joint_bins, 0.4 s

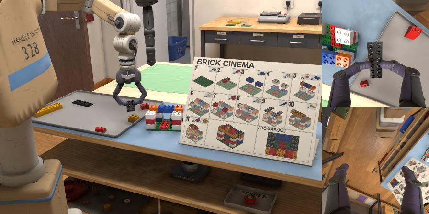R joints 136 14 -110 91 -84 44 71, 376 -163 410, 0 0 -100, 0 100 0, 126, tips 0 -74 146, 0 74 147. L joints 83 65 -108 110 -68 -11 136, 302 407 76, 0 0 -100, -100 -3 0, 17, tips 0 17 130, 0 -16 130. Torso joints 636. Base. Camera 361 -989 594, 4 93 -36, 100 -6 -5

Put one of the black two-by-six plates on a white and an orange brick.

127 128 129 129 128 127 129 255 128 128 128 128 128 128 140 73 128 55 123 159 86 4 128 128 128 128 128 128 129 128 128 128
